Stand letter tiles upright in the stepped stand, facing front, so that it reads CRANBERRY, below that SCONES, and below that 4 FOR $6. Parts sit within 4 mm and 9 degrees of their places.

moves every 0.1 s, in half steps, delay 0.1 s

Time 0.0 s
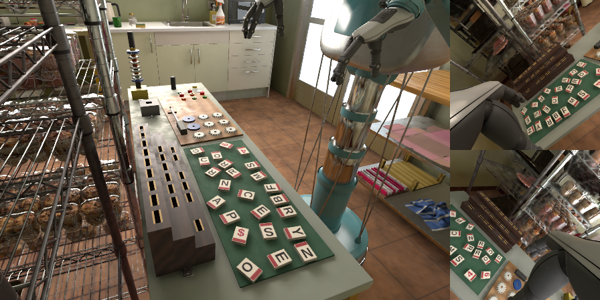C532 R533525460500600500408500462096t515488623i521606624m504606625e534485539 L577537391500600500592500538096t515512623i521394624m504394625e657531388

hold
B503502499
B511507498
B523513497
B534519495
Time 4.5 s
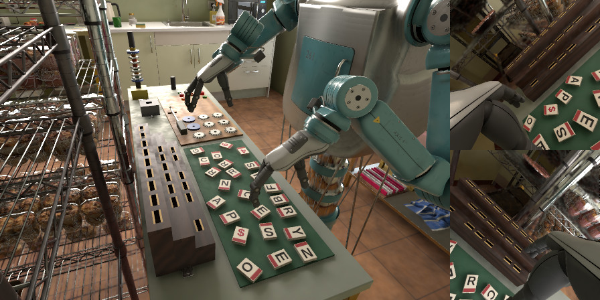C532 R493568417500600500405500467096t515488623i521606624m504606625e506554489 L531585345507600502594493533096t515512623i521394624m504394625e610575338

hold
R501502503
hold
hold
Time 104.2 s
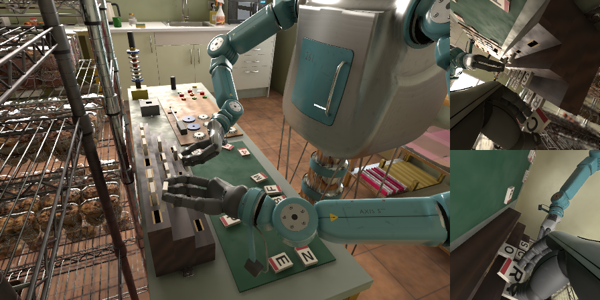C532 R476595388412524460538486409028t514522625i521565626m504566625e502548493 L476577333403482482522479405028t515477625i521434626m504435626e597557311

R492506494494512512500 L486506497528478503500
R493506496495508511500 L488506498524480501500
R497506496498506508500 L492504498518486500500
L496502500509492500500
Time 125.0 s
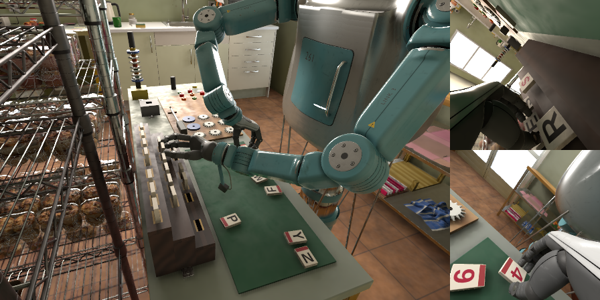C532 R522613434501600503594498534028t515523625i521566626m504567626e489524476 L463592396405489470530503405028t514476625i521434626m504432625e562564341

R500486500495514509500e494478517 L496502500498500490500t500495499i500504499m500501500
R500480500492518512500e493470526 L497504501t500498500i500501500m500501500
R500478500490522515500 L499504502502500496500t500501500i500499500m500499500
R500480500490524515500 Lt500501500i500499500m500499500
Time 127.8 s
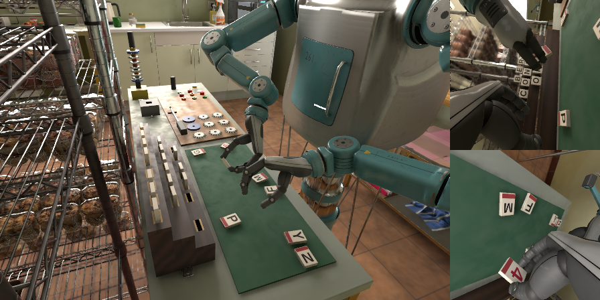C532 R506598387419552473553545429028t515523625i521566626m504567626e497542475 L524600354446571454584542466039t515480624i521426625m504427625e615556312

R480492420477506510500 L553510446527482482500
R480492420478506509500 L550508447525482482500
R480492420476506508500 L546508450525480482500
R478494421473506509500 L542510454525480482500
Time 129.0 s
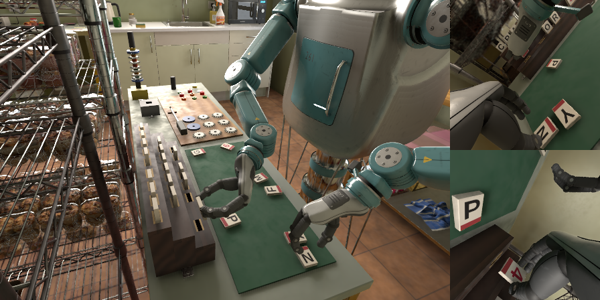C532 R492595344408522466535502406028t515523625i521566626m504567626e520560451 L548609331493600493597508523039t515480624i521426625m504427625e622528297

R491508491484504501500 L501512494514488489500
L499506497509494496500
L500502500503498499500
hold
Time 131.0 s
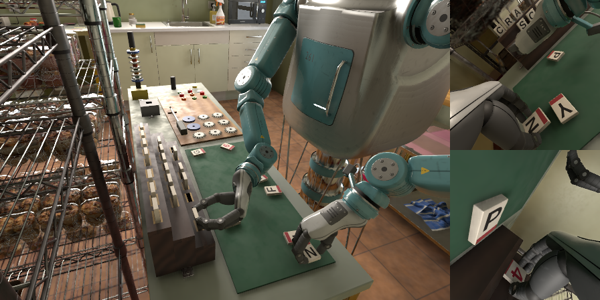C532 R490601343407513467533499406028t515523625i521566626m504567626e525562447 L549613330498600499596502529029t515477624i521433625m504433625e622529297

Lt500494499
L500498500500502500500
R500502500502500501500 L498490499498508504500
R502504501503500504500t501504499i500497499 L498478499495516509500
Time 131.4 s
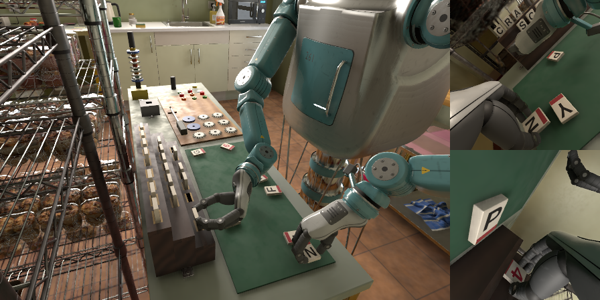C532 R490601343407513467533500406028t515523625i521566626m504567626e525562447 L548612330496600499597504525028t515477624i521433625m504434625e622528296

R503506499502500505500t500501500i500499500m500499500 L495466497495524513500
R503506499t500499500i500501500m500501500 L489458494494530517500
R503504499499500502500t500499500i500502500m500502500 L482452491493532519500
R504502502t500498500i500502500m500503500 L477448488493530521500
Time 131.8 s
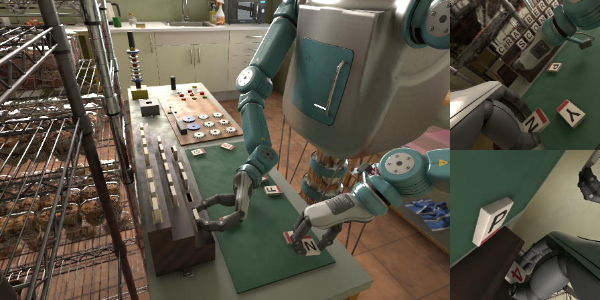C532 R491602343406511467533501406031t515522625i521567626m504568626e526562446 L546604329485599496599515506028t515477624i521433625m504434625e623517294

R507496504t500498500i500503500m500503500 L472444485493530523500
R515490506t500498500i500504500m500504500 L465442484493528523500
R525478508t500501500i500504500 L459442483492526525500
R532472512501498498500t500501500 L454442485491526527500
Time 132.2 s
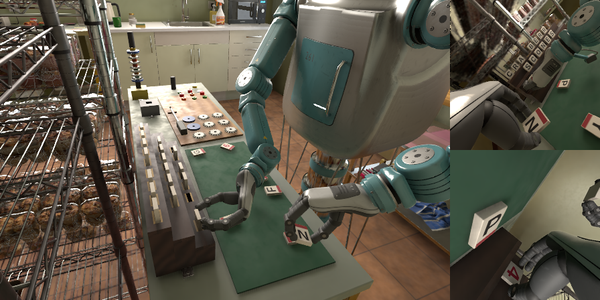C532 R495599344406511467533501406036t515520625i521572626m504572626e526563449 L536590325465594495592534482028t515477624i521433625m504434625e622507293

R527474514497494489500t500500499i500502500m500502500 L450442488489524526500
R519480515495490479500t500499500 L445444489488522528500
R517484520494486472500 L437448495487520529500
R519484528493482470500i500500499 L434452502484518530500
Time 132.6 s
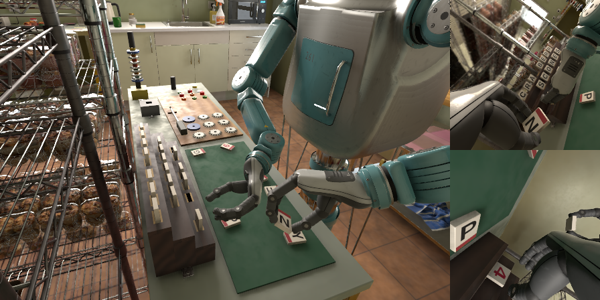C532 R499596347411522460539493408038t515520624i521573626m504574626e522564457 L525579324448585494581547466028t515477624i521433625m504434625e622506293

R520484535496482469500 L434456511483514532500
R520486540499482468500 L432462519482512531500
R520488544501484467500 L430470527480512530500
R523490548503484468500 L429478533478510529500e466580509
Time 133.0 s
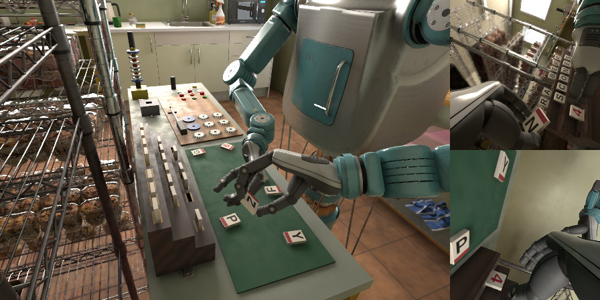C532 R504593355425541449548481414038t515520625i521573625m504574626e514561470 L510570327430571490565558451028t515477624i521433625m504434625e619519293

R527494552506486467500 L431486543476506528500e455580513
R531498554508488466500 L431492550475504527500e446578517
R533502553512490468500 L434500554473504526500
R536504552515492467500 L438504556471504526500
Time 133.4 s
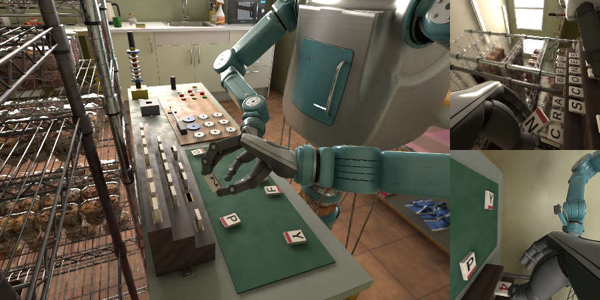C532 R513593368444563446550474417038t515520625i521573625m504574626e506555480 L493568338415550481549559436028t515477624i521433625m504434625e608536297

R539508547516494468500e468460519 L441508557470502523500
R541512543520498470500e472462510 L445512559468500522500
R541516539522502471500 L447516558469500520500
R542518533522504471500 L451518556468500519500
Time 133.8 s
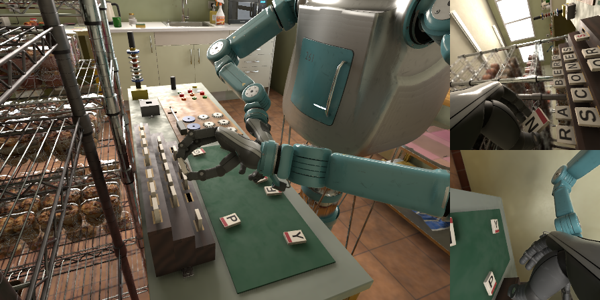C532 R521596376459579455546475415038t515520625i521573625m504574626e501548483 L482569349409532473541551425028t515477624i521433625m504434625e595550305

R540520527524504472500 L453520552468498519500
R537522524524506472500 L455520549467498517500
R533522519524510472500 L459520544468500515500e451526538
R531524518523512473500 L463520537466500514500e454518533
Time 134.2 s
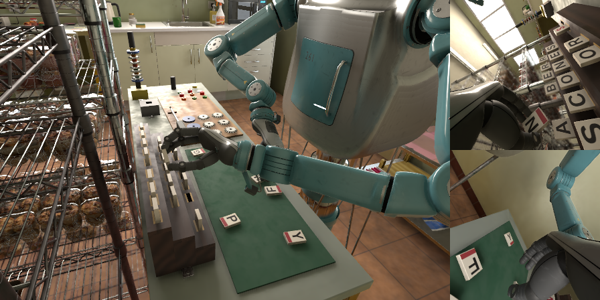C532 R531602383477594473535482408038t515520625i521573625m504574626e499545481 L471573360407510466535534413028t515477624i521433625m504434625e585558315

R527524514523512473500 L467522530466498514500
R520526508523514473500 L469520525464498513500
R513526505522514475500 L473518518465500511500
R510526503521514477500 L477518510466500509500
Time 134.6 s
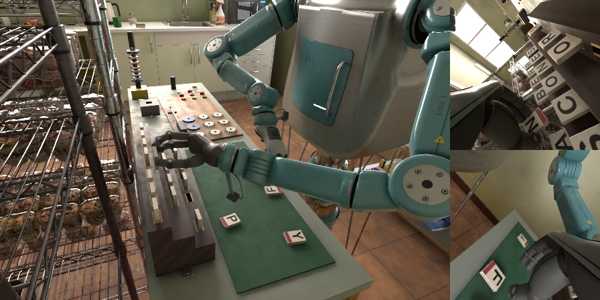C532 R535607385492599489524491403038t515520625i521573625m504574626e499546477 L465576364407494465534516407028t515477624i521433625m504434625e577561321

R505524503517514480500 L482514504471500508500
R502518501513510484500 L487510500479500505500
R500510500507506490500 L494506499487500503500
hold
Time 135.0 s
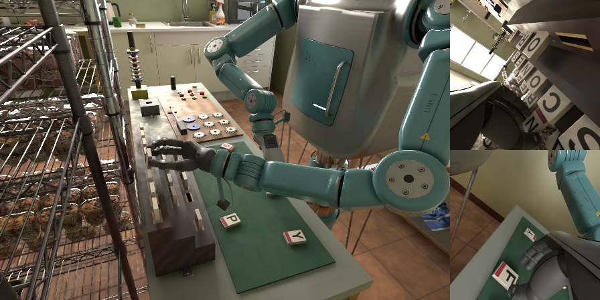C532 R536611386503600499516498401038t515520625i521573625m504574626e499546474 L462578365407484466534502406028t515477624i521433625m504434625e574560323

hold
hold
R500514500e503504499 L500510500500500504500
R500528500499502502500e509512500 L500518500500500509500
R502530501e512516499 L500516500501500507500
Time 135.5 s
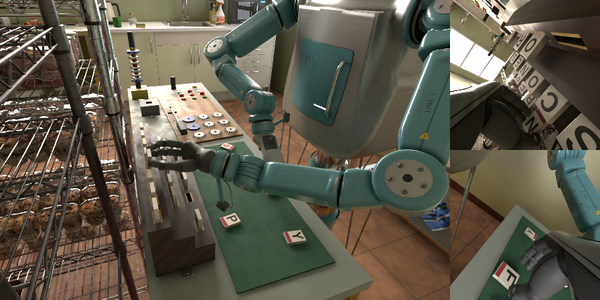C532 R536614386503600499516498401038t515520625i521573625m504574626e500547474 L463580365408481466534503406028t515477624i521433625m504434625e573560324

R500526500500502500500e509512500 L502510501
R500518500 L505508498
R500512500t500504499i500498500m500496499 L508506497
Rt500506499i500496500m500494499 L501504498498500490500
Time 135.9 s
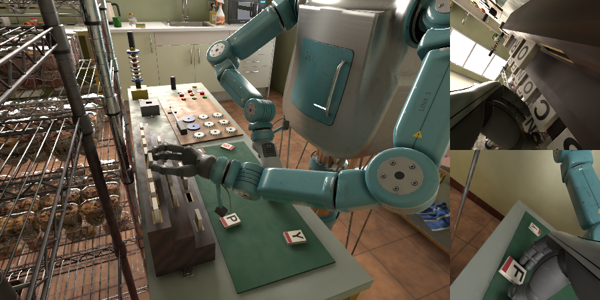C532 R536617386503600498515498401038t515520625i521573625m504574626e501548474 L463582365408480466534503406028t515477624i521433625m504434625e573561324

Rt500506500i500496500 L496504500498500481500
R500504500t500505500i500496500m500495500 L496502500500500487500
R500500500i500496500m500496500
R500484500t500506500i500496500m500496500 L498500499501500498500
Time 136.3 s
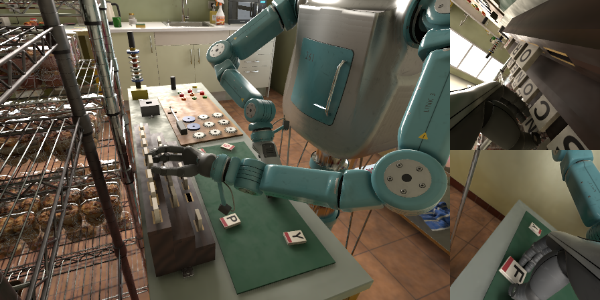C532 R536617386503600499515499401031t515522625i521568625m504567625e501548473 L463582365407488466534500406028t515477624i521433625m504434625e574561323

R500468500t501501500i500496500m501500500
R500474500t501504499i500499499m500499499
Ri500499499
Rt500507499i500498500m500498500
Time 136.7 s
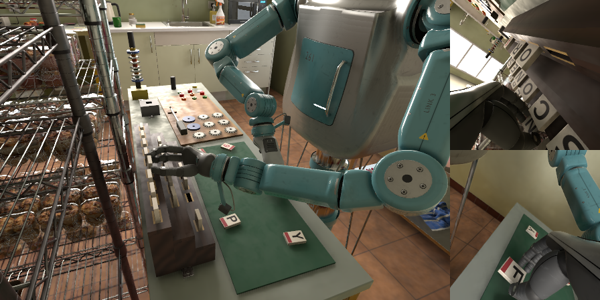C532 R536613386503600499515498401029t515523625i521567625m504566625e500547474 L463582365407488466534500406028t515477624i521433625m504434625e574561323

Ri500497500
R500496500m500497500
R499482502502498505500 L497500501497500496500
R498464504506496510500 L496502500497500492500t499496500m500501500
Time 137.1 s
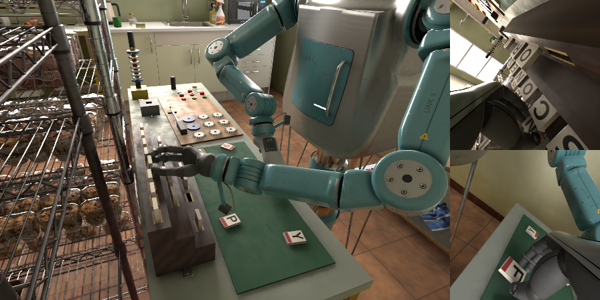C532 R536612387501600499515499401028t515524625i521567626m504566626e500546474 L462583365406489466534499406028t515477624i521433625m504434625e574561323

R496450512511494514500 L497504501t500499500i500501500
R494446520510492519500 L500504500502500496500t500501500i500499500m500499500
R487450525510490521500e477454488 Li500498500m500499500
R483458525509488522500e478454491 L502500501t500502500i500498500m500498500
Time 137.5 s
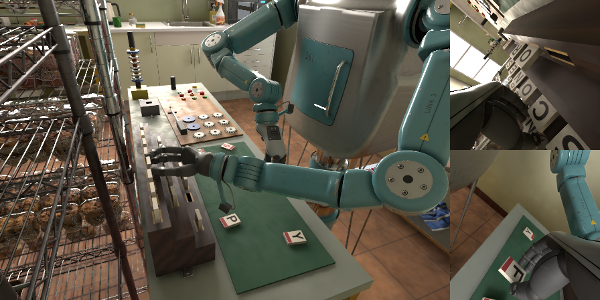C532 R535602390490599505519507402028t515524625i521567626m504566626e495538471 L462583365406492466534498406030t514478624i521433625m504433626e574561324

R478468520506488523500e482460495 L507496504i500498500m500498500
R475474514504488522500 L514490507i500498500m500498500
R470480507501490523500 L524478510t501499500i500497500m500497500
R464486500500490522500 L531472509i500498500
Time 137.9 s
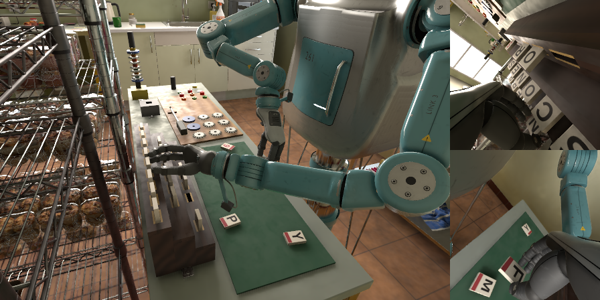C532 R529595394473596507526514404028t515524625i521567626m504566626e492531471 L464582366406492467534498406034t514479624i521430625m504431626e577562323

R463490492497490523500 L534476504502502505500
R460490486497490523500 L535482493505504512500
R461492480497490523500 L547486475508504515500
R461494475494492524500 L563486461510506516500
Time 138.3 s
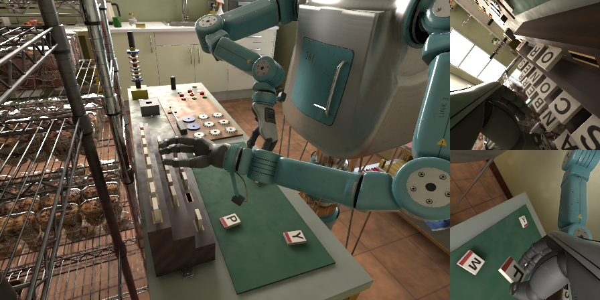C532 R520593392457590503530517406028t515524625i521567626m504566626e491527469 L472577366406488468532502405035t515478624i521429625m504429626e584561318

R460498473494492524500 L574484448509506514500
R460498473494492524500 L576484440509506514500
R459500470494492524500 L575486437508504511500
R459500470493492523500e501494485 L576488436507504508500
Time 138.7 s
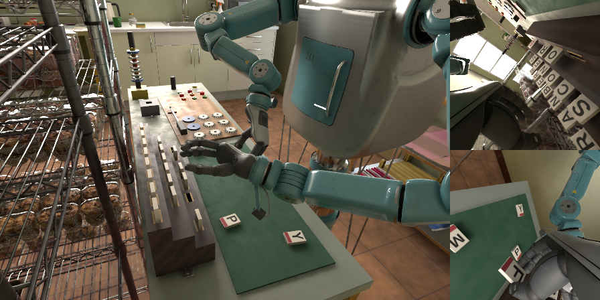C532 R511592385442581496533519407028t515524625i521567626m504566626e491527466 L487573354406481471527512405035t515478624i521429625m504429626e596552307

R462502469493492523500 L575488433507502508500
R462502469493492523500 L574490430507500508500
R464504470493492523500 L572490429508500506500
R464504470493492523500 L570492430507500504500
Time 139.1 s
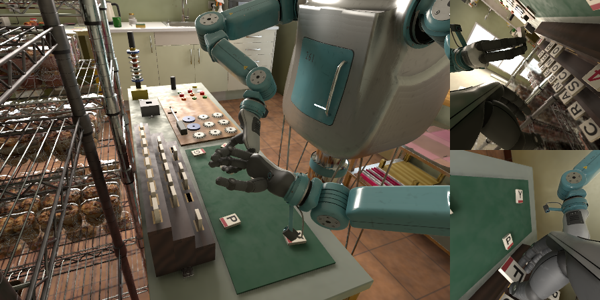C532 R501592378428568487535520408028t515524625i521567626m504566626e492527463 L506570338407478471525519405035t515478624i521429625m504429626e607540299

R467506472493492523500 L568492429508500502500
R469506473492494525500 L567494427509498500500
R470508475492494525500 L566496424510494498500
R472508476493494523500 L564496423511492497500
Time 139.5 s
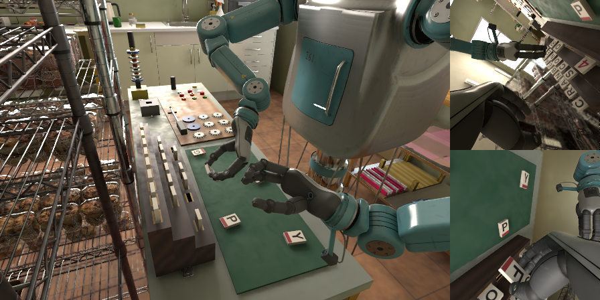C532 R493592371418553480536521409028t515524625i521567626m504566626e494530461 L520569322407481468527525407035t515478624i521429625m504429626e616529295

R473508479493494523500e508514488 L558500422512490490500
R474508480493494523500t499504499i500496499 L550502425515486485500
R477510484493494523500e513530500 L534504439516482481500
R479510485492494525500e518542509 L521504455516478477500
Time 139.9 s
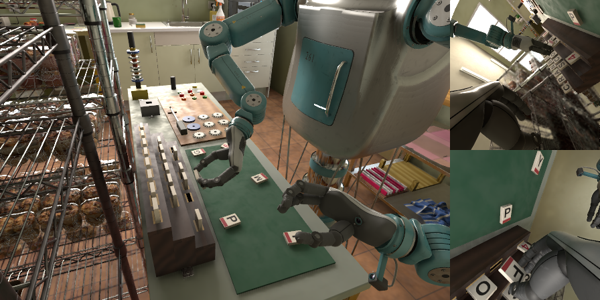C532 R488593367412539475536523409028t515523625i521567625m504566626e496535459 L530570308409492460536530412035t515478624i521429625m504429626e621518294

R480512490492494525500 L508504471515476476500
R484512492493494523500 L503502481515478476500
R488510494493496519500 L500500491510482480500
R491508495494496515500 L499500497507486486500
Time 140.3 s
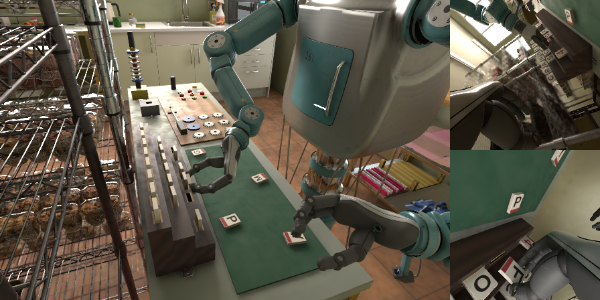C532 R484595365407522469536524410028t514523624i521566625m504566626e499541460 L533571301417512446555532423035t515478624i521429625m504429626e623511293

R494504499 L500500500505492491500
Rt501506499i500498499
hold
R500500500
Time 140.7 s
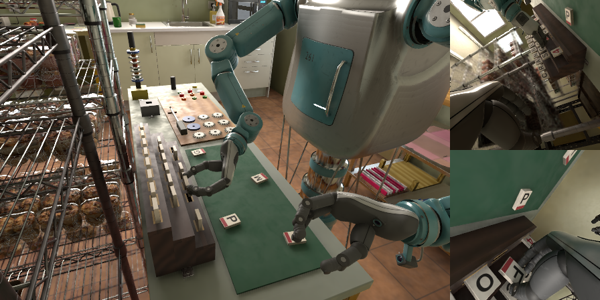C532 R483596364407517467536524410028t514523624i521567625m504566626e500542460 L533571301420518442560530426035t515478624i521429625m504429626e624509293

R500502500
R500510500496500500500
R500516500493498501500
R502516501
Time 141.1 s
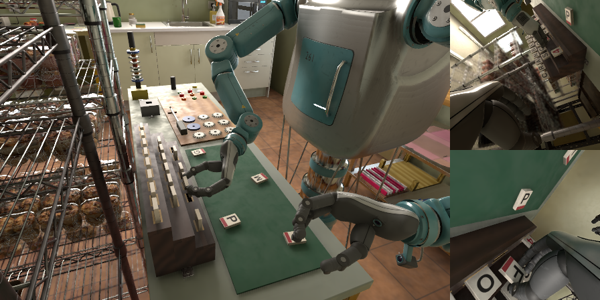C532 R483597364407516467536522409028t515523624i521567625m504566626e501544460 L533571301420518442560531426035t515478624i521429625m504429626e624509293

R500512500
R499508497
R497504496497500501500
R501508498490500506500
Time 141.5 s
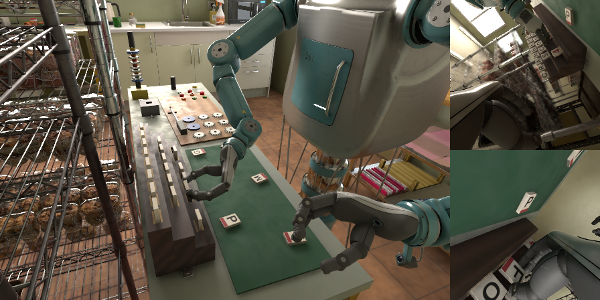C532 R483599364407515466536520409028t515523624i521567625m504566626e502546460 L533571301420518442560531426035t515478624i521429625m504429626e624509293

R505512503486500511500
R505510503489500508500
R502502501495500504500
hold
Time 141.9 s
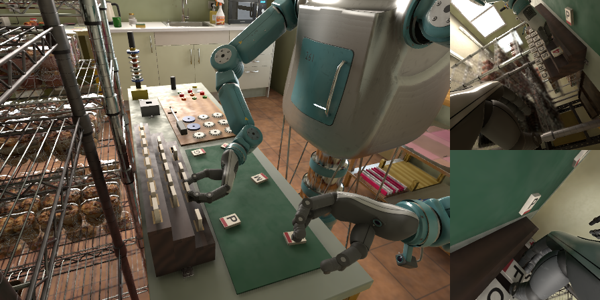C532 R484601364406507465535516408028t515523624i521567625m504566626e505550460 L533571301420518442560531426035t515478624i521429625m504429626e624509293

hold
R499502502495500497500
R498504504489500495500t501504500i500498500
R498506504491500495500t500501500i500499500m500499500
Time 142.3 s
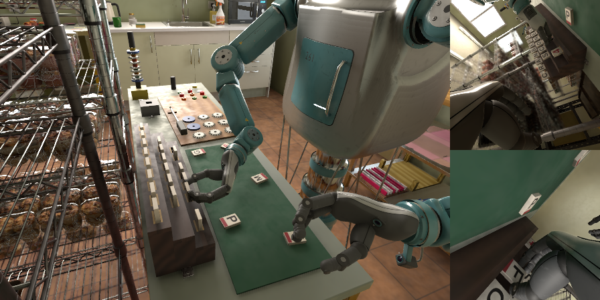C532 R483601365407508465536512407028t515523625i521567625m504566626e506551461 L533571301420518442560531426035t515478624i521429625m504429626e624509293

R499506502493502496500t500499500i500501500m500501500
R502504501t500499500m500502500
R504500500t500498500i500502500m500502500
R509494500t500498500i500503500m500503500
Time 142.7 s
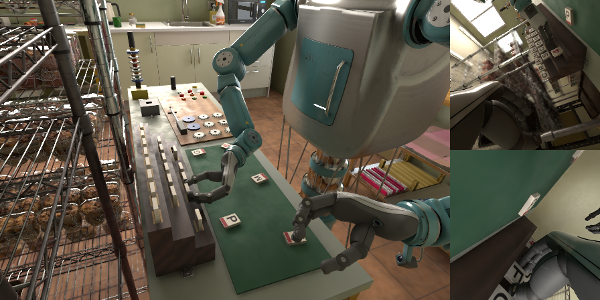C532 R484602365406508466535508407031t515521625i521568625m504567626e506552461 L533571301420518442560531426035t515478624i521429625m504429626e624509293

R514490503i500502500m500502500
R524478506t500501500i500502500m500504500e490492506
R531468514e486488513
R534460531501500498500e481486528
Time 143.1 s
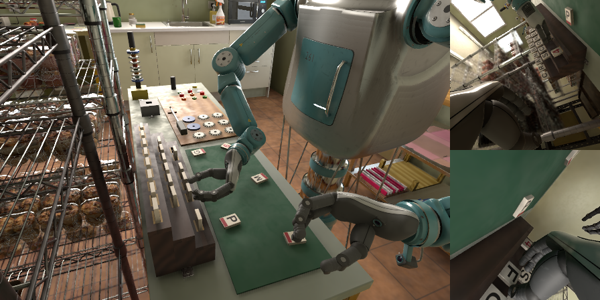C532 R488598366406508466535508407035t515520625i521571625m504571626e505551463 L533571301420518442560531426035t515478624i521429625m504429626e624509293

R529454549499502497500e478484543
R511454566499504497500
R493456580
R483460586500500500500
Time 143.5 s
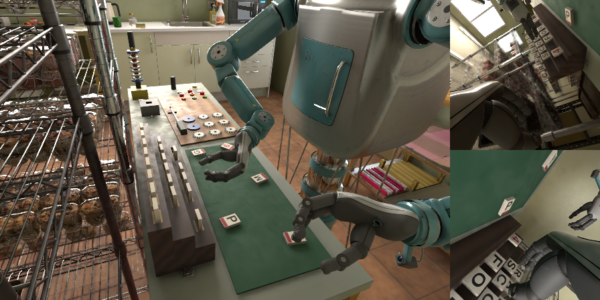C532 R492589377406510467534508406035t515521625i521571625m504572626e499546475 L533571301420518442560531426035t515478624i521429625m504429626e624509293

R482466587e479462584
R485474573500498504500e487466570
R489482555499498506500e493476553
R494492529
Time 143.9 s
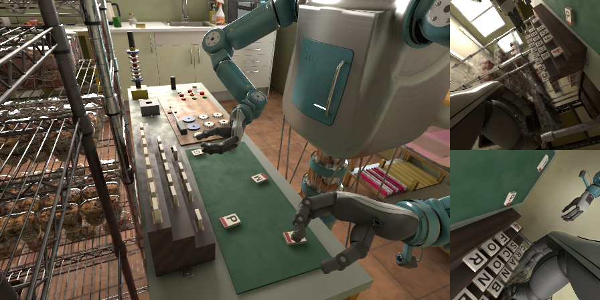C532 R489582394407509466535508407035t515521625i521571625m504572626e496539491 L533571301420518442560531426035t515478624i521429625m504429626e624509293

R497498510
hold
hold
hold
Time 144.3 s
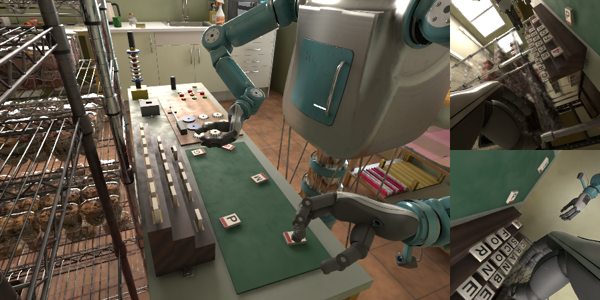C532 R488582397406508466535508407035t515521625i521571625m504572626e496539492 L533571301420518442560531426035t515478624i521429625m504429626e624509293

B499499500
B496493500
B491481500
B485468500
B480457500
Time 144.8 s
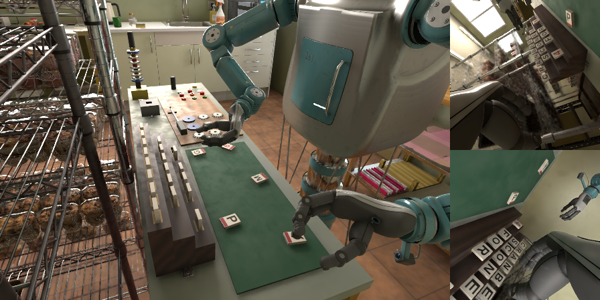C532 R489582404406508466535508407035t515521625i521571625m504572626e497539500 L534572309420518442560531426035t515478624i521429625m504429626e625509302

B476450500
B475448500
B475449500
B478454500
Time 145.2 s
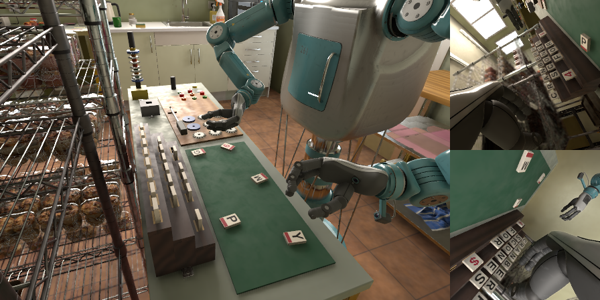C532 R492582427406508466535508407035t515521625i521571625m504572626e500539525 L536571331420518442560531426035t515478624i521429625m504429626e628509326

B482462500
B487474500
B494487500
hold
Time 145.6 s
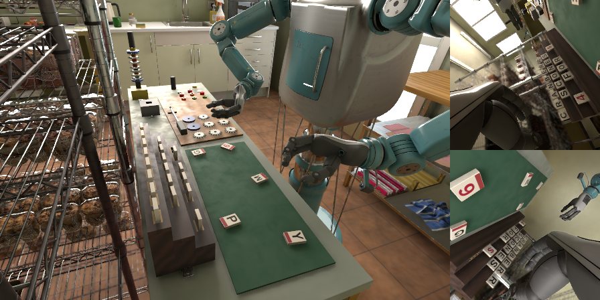C532 R494582444406508466535508407035t515521625i521571625m504572626e502539539 L538571349420518442560530426035t515478624i521429625m504429626e629509340

R498500495
hold
hold
hold
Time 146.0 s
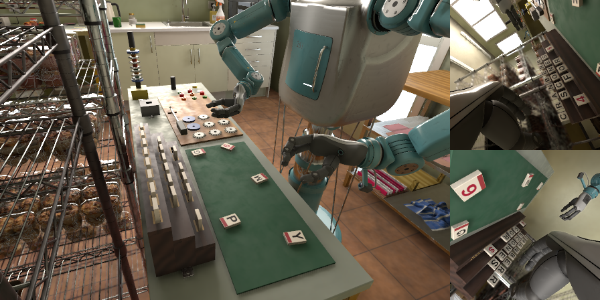C532 R494582443406508466535508407035t515521625i521571625m504572626e501539538 L538571348420518442560531426035t515478624i521429625m504429626e629509340

hold
hold
R500500500501500498500 L499502502504492502500t500502500i500498500m500498500
R501500503500500496500 L497504505509484505500
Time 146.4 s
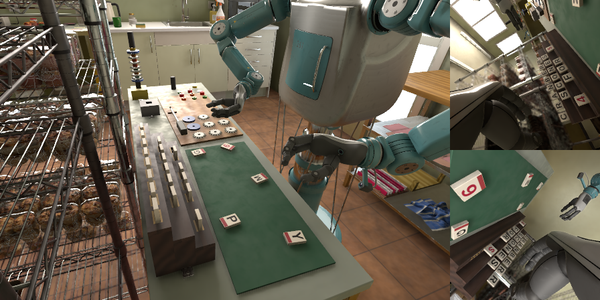C532 R494582443406508466535508407035t515521625i521571625m504572626e501539538 L538571348421518442561531427035t515478624i521429625m504429626e629510340

R499500506500500496500 L495510509514476507500
R501500512501502494500 L492514512518470509500
R502500514501502494500 L489522517520468510500
R500500518501502494500 L485528519520470510500
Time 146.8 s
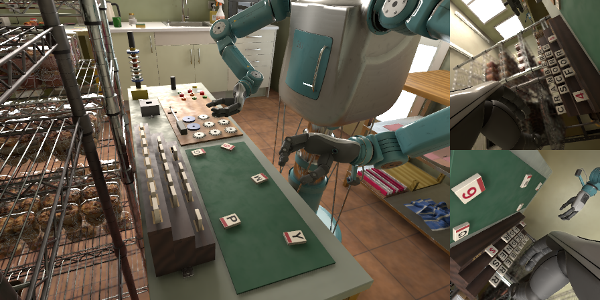C532 R494582445407512467534507406035t515521625i521571625m504572626e501538541 L537575350433521429572544446038t515480624i521427626m504427626e626520341

R502502519501500494500 L485532521520470510500
R501502521500500496500 L485536521521470511500
R501500521500500496500 L486538522520470513500
R501500521 L486538522520470513500
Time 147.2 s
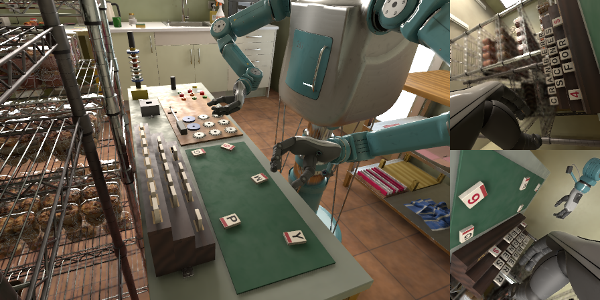C532 R494582449407516467535506406035t515521625i521571625m504572626e502537545 L534582354448528419577556470038t515480624i521427626m504427626e621538346

R499500520501500498500 L488538519521472511500
R499500520501500498500 L489536517524472510500
R499500520499500497500 L493534514524472510500
R496500521499502497500e501488516 L495532511523474512500
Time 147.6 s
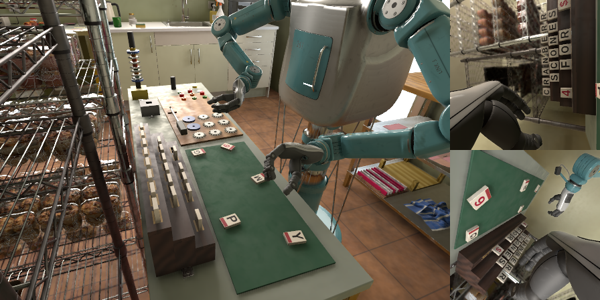C532 R494582454407518467535506406035t515521625i521571625m504572626e503535550 L533591357463539415576565497038t515480624i521427626m504427626e616552354

R496498521 L497530505523474512500
R496496521501500498500 L501526503526474511500
R496498521 L504522500526474511500
R494496520 L506520497526474511500e486520518
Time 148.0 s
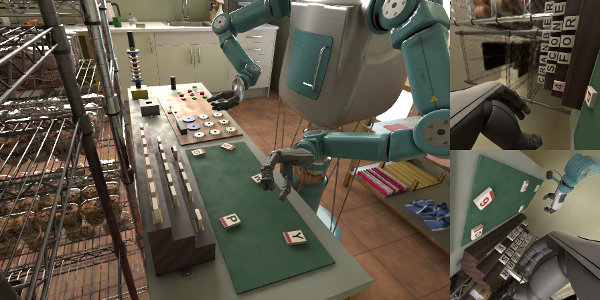C532 R493582458408519467534505406035t515521625i521571625m504572626e503533554 L533596358474550417569570520038t515480624i521427626m504427626e613559360

R495496518 L508518493527474509500
R494496517 L510514489527474509500
R493494519 L514512487527474509500
R493494519 L514510485527476509500
